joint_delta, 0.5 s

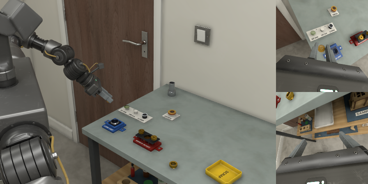R joints 11 28 -23 115 -57 -39 -107, 468 -124 768, 47 57 -67, 54 -79 -29, 110. L joints -6 96 -17 129 -26 -24 -77, 459 459 923, 66 -13 -74, -19 -98 0, 24. Torso joints 711. Base. Camera 74 -933 1699, 31 83 -46, 93 -36 -2

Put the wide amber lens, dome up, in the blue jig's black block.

R501500501501498500503500 L616362513534324501447497 T499 B500500500
